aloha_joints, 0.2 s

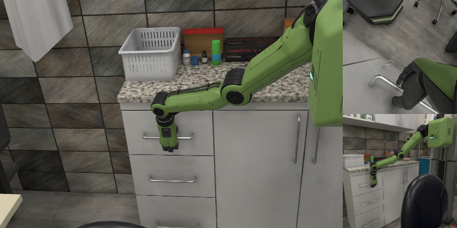R joints 37 19 35 -71 -101, 524 -455 76, -1 -79 -61, 1 61 -79, 29, tips 15 25 124, 21 69 126, 4 69 125, -12 70 122. Torso joints 704. Camera 289 802 943, 16 -84 -51, -99 -14 -8
[0.650, 0.337, 0.609, -1.235, -1.763, 0.30, 0.015, 0.025, 0.124, 0.021, 0.069, 0.126, 0.004, 0.069, 0.125, -0.012, 0.070, 0.122, 0.704]

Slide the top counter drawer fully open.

[0.651, 0.337, 0.609, -1.235, -1.763, 0.20, 0.015, 0.029, 0.124, 0.021, 0.063, 0.126, 0.004, 0.064, 0.125, -0.012, 0.065, 0.122, 0.704]
